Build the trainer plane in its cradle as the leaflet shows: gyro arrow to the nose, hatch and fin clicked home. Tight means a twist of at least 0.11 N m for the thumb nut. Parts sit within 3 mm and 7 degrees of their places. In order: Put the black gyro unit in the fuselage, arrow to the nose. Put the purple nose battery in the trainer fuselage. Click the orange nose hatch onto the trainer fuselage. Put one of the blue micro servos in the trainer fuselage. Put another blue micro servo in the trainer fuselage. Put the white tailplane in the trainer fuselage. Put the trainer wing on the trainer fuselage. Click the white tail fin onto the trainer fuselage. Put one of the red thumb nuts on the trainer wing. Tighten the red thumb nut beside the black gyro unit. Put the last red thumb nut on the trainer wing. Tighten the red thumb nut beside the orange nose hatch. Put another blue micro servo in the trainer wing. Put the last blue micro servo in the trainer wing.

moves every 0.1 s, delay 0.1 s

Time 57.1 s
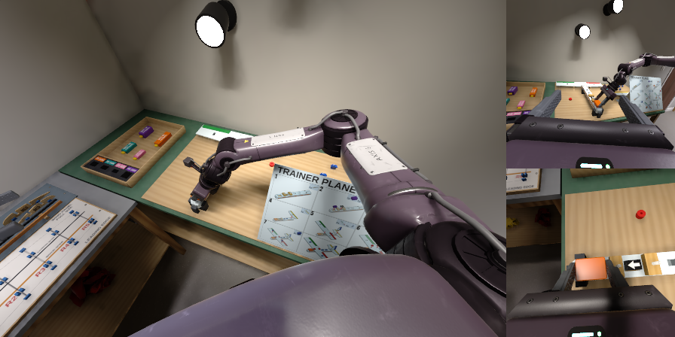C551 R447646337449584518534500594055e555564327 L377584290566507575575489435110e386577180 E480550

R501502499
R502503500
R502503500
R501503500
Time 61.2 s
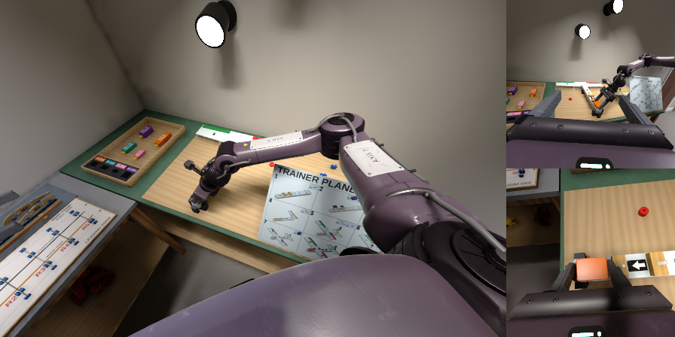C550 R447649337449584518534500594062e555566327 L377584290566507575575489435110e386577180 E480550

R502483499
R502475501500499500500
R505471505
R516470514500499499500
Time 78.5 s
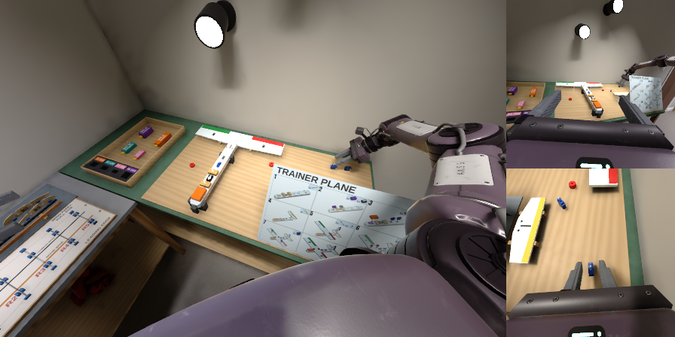C551 R600650384441580513522500598030e605559307 L376584290566507575575489435110e385577179 E480550

hold
hold
R498505498
R497510498
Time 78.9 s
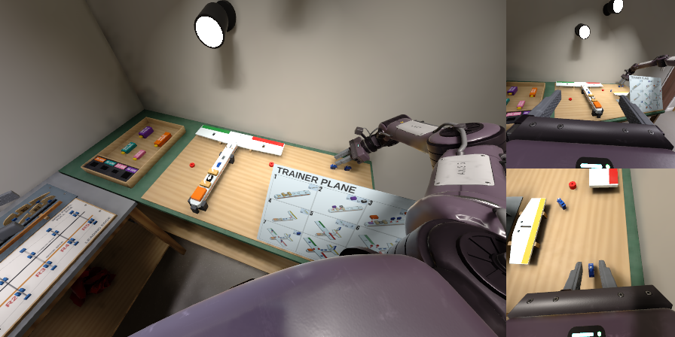C551 R600650384441580513522500598030e605559307 L376584290566507575575489435110e385577180 E480550

R497514498
R498515499501500500500
R499512499
R500508499
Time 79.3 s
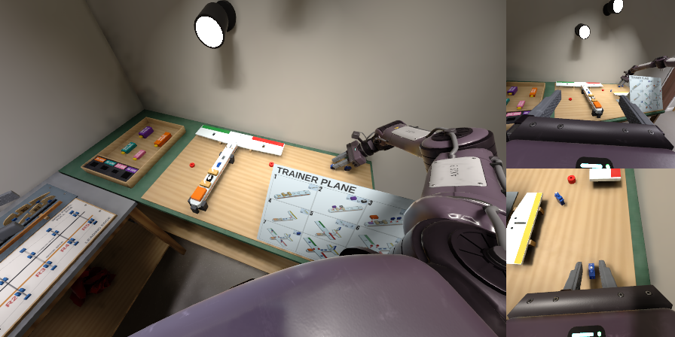C551 R598657383441580513522500598030e604563307 L376584290566507575575489435110e385577179 E480550

R500503499
R500501498
hold
hold
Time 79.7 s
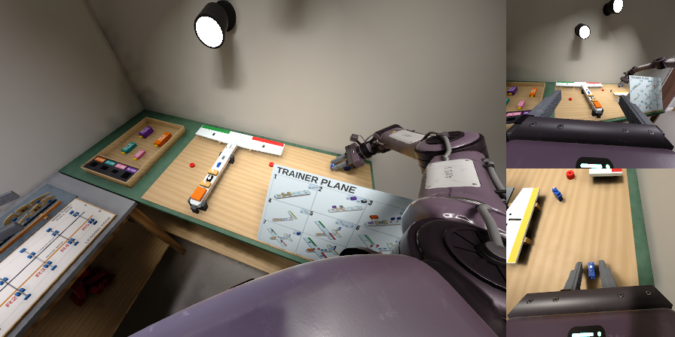C551 R599659383441580513522500598030e603564308 L376584290566507575575489435110e385577179 E480550

hold
R500499499500500500470
hold
hold
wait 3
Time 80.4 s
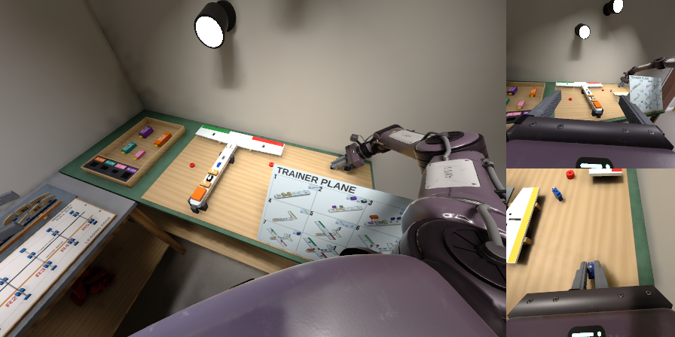C551 R599659383441580513522500598012e603565308 L376584290566507575575489435110e385577179 E480550

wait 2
R500496499
R500490499
R496486499500503500500
R488485500500507500500
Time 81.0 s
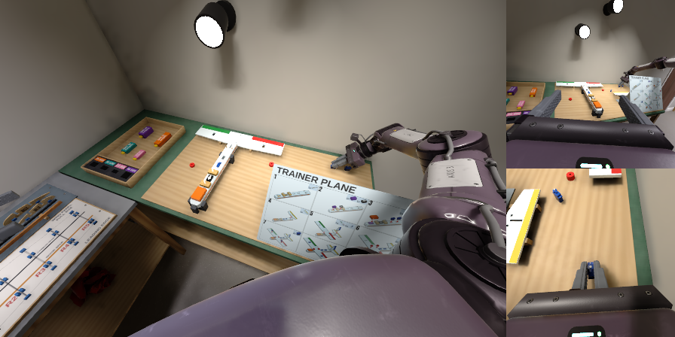C551 R598656383441580514522500597011e605561306 L376584290566507575575489435110e385577179 E480550

R476485501500511500500
R463486502500514500500
R454487503500516500500
R450488503500518500500
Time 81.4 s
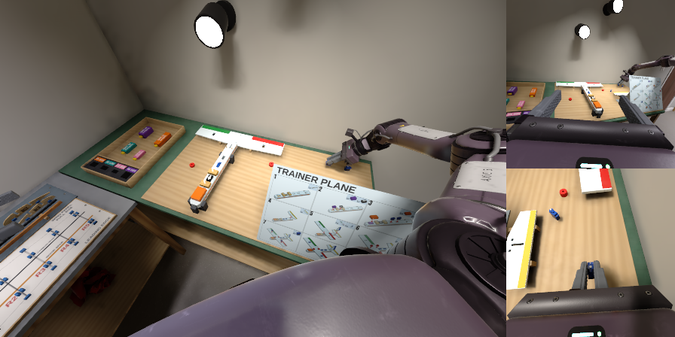C551 R586650385445580524540500592011e614557297 L376584290566507575575489435110e385577180 E480550

R450489503500518500500
R451490503501517500500
R451492503501517500500
R451493502500518500500
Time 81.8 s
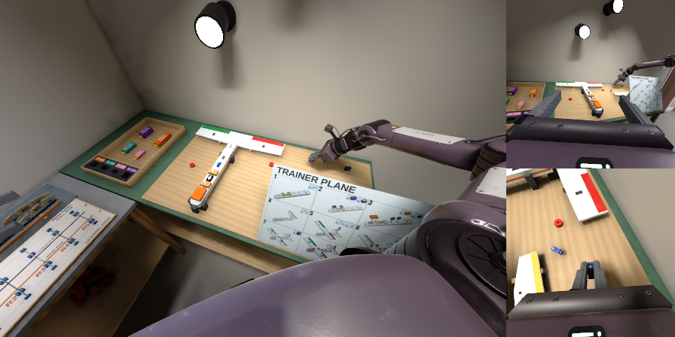C551 R567646386452580536560499580011e616556294 L376584290566507575575489435110e385577180 E480550

R451493503500518500500
R452494503500517500500
R452494502500517500500e480500525
R452494502500518500500e474501529
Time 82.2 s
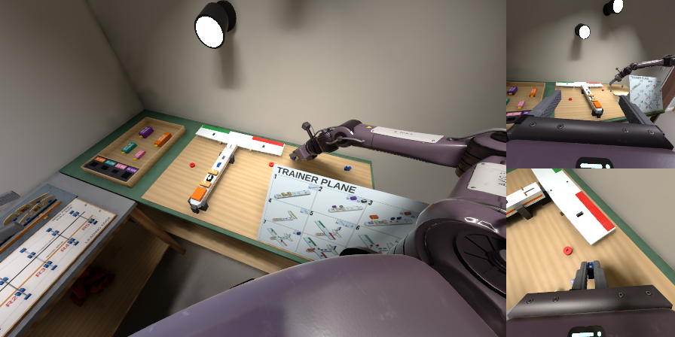C551 R542644388465580549581500558011e610557302 L376584290566507575575489435110e386577180 E480550

R452494503501518500500e469503531
R452495502501517500500e463504532
R452494502500517500500e456503533
R453495501500518500500
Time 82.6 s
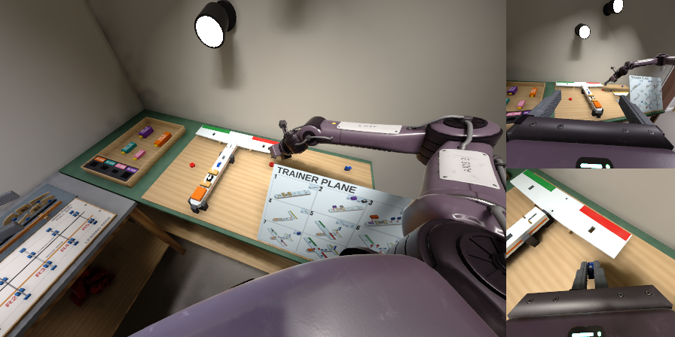C551 R521641389479580557594499535011e594558316 L376584290566507575575489435110e386577179 E480550

R452495502500518500500
R452496501500518500500
R453497501500518500500
R453498501500518500500
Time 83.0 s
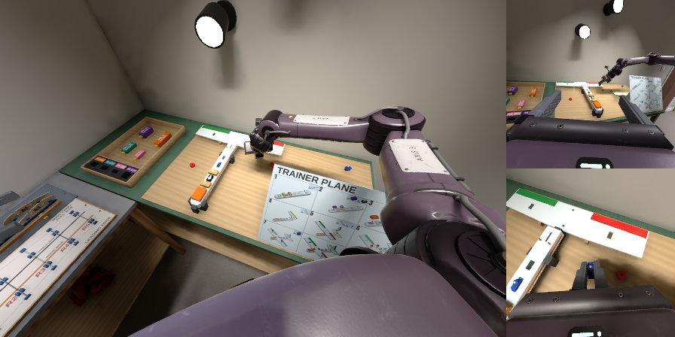C551 R499640390495580560600499509011e568562326 L376584290566507575575489435110e386577179 E480550

R453498501500518500500
R453499500500517500500
R456500499501516500500
R463502499501514501500
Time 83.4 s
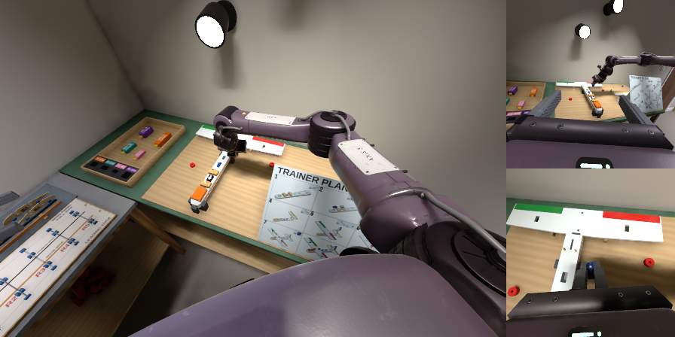C551 R478640391512580559598499482011e536566325 L377584290566507575575489435110e386577179 E480550

R474504499500511501500
R486506499500508500500
R495506499501505500500
R500504499
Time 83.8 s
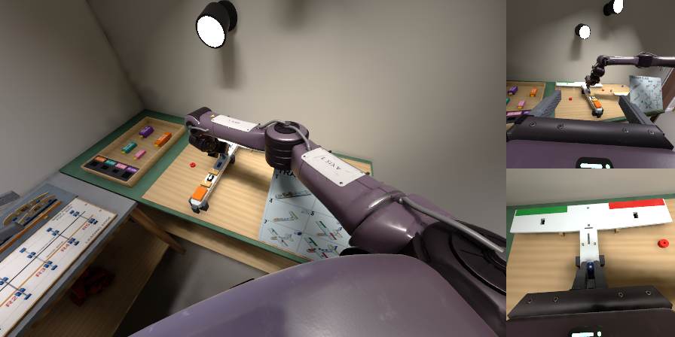C551 R468642391521580556594499467011e518567318 L377584290566507575575489435110e387577179 E480550

R502502500
hold
R502500499
hold
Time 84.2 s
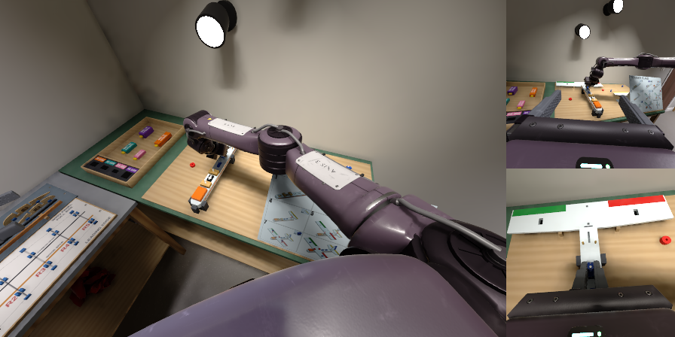C551 R468643391521580557594499466011e518568317 L377584290566507575575489435110e387577179 E480550

hold
hold
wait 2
R504499498
hold
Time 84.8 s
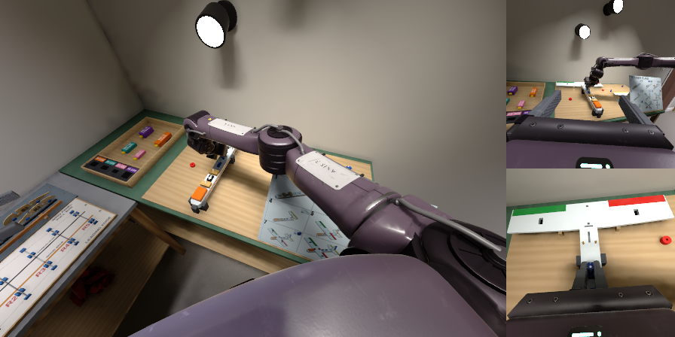C551 R468644391521580557594500466011e519568318 L377584290566507575575489435110e387577179 E480550

R503499499
hold
hold
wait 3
R501500499
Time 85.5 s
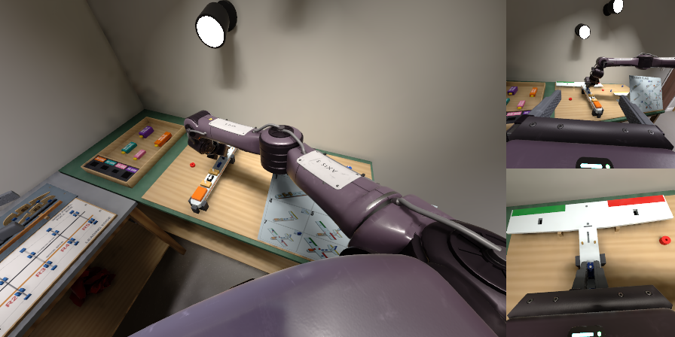C551 R468644391521580557594499466011e519568318 L377584290566507575575489435110e387577179 E480550

R500501499
R500501498
R501501498
R502502498
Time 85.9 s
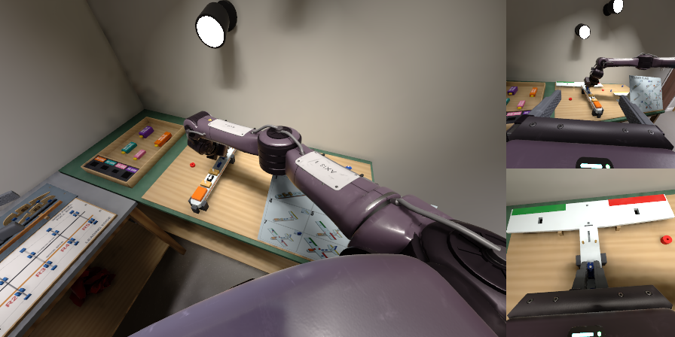C551 R468644391521580557594499466011e518568317 L377584290566507575575489435110e387577179 E480550

hold
R502501499
R502502499
R502503498
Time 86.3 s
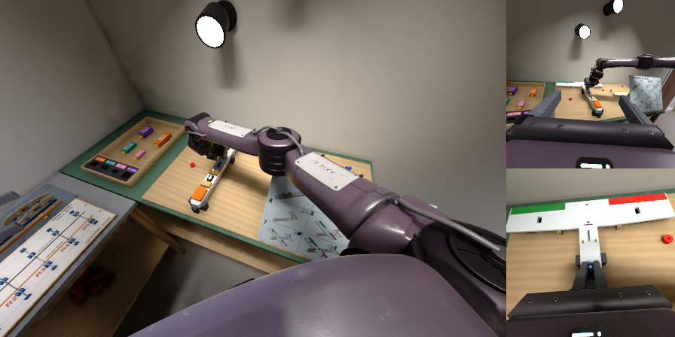C551 R468645391521580557594499466011e518569317 L377584290566507575575489435110e387577179 E480550

R502503498
R502503499
R502504499
R501504499
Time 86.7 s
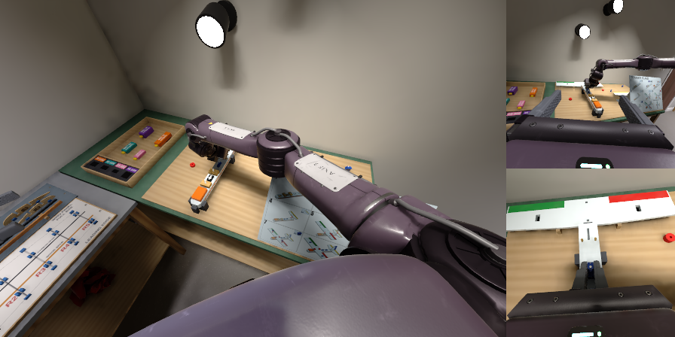C551 R468648391521580557594499466011e517570316 L377584290566507575575489435110e387577179 E480550

R502504499
R502503498
hold
hold
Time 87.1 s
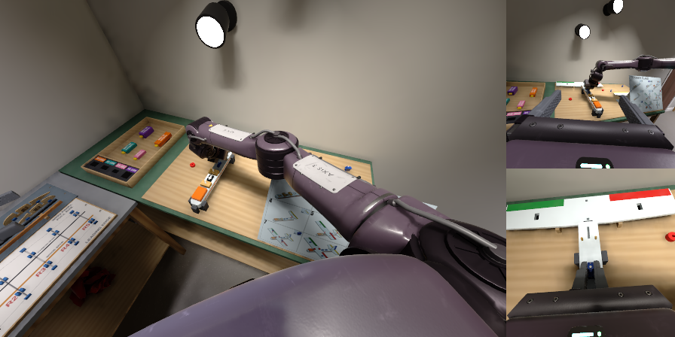C550 R467649391521579557594500466011e517570316 L377584290566507575575489435110e387577180 E480550

hold
R502500499499499500540
R502499499499499500540
R502499499500500501540
R502499498500500501540
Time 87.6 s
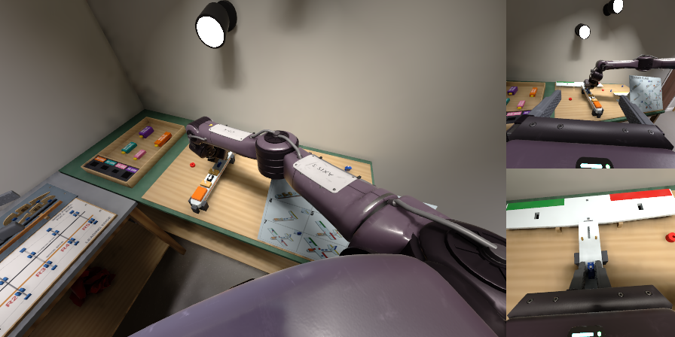C551 R467649391520580557594500467032e517570316 L377584290566507575575489435110e387577179 E480550

R502499498500500500540
R502499499500500500540
R502499499500500500540
R502498499500500500537
